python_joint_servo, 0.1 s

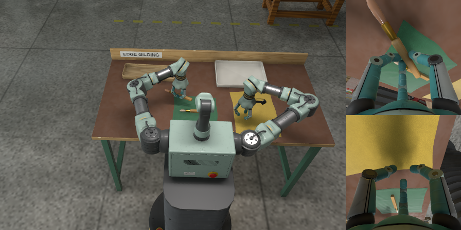R joints 102 60 -99 126 -118 106 67, 393 -279 83, 0 0 -100, -81 58 0, 34, tips 0 -25 147, 21 13 146, -22 13 146. L joints 84 22 -76 88 -141 127 -6, 536 90 77, 0 0 -100, 90 -43 0, 14, tips 0 22 147, 10 -8 144, -8 -8 144. Torso joints 267. Base. Camera -698 104 1360, 64 2 -77, 3 -100 1
right.servo_j([1.780, 1.044, -1.733, 2.191, -2.061, 1.849, 1.173])
right.gripper.move(0.034)
right.move_thumb(0.000, -0.025, 0.147)
right.move_index(0.021, 0.013, 0.146)
right.move_middle(-0.022, 0.013, 0.146)
left.servo_j([1.464, 0.381, -1.322, 1.541, -2.469, 2.215, -0.100])
left.gripper.move(0.014)
left.move_thumb(0.000, 0.022, 0.147)
left.move_index(0.010, -0.008, 0.144)
left.move_middle(-0.008, -0.008, 0.144)
torso.move(0.267)
base.move(0.000, 0.000, 0.000)

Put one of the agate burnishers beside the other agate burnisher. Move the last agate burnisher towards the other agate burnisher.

right.servo_j([1.795, 0.915, -1.755, 2.008, -2.027, 1.823, 0.898])
right.move_index(0.022, 0.012, 0.146)
right.move_middle(-0.021, 0.013, 0.146)
left.servo_j([1.454, 0.261, -1.319, 1.534, -2.499, 2.236, 0.191])
left.gripper.move(0.000)
left.move_thumb(0.000, 0.011, 0.142)
left.move_index(0.009, -0.003, 0.142)
left.move_middle(-0.006, 0.001, 0.141)
base.move(0.000, 0.000, -0.001)
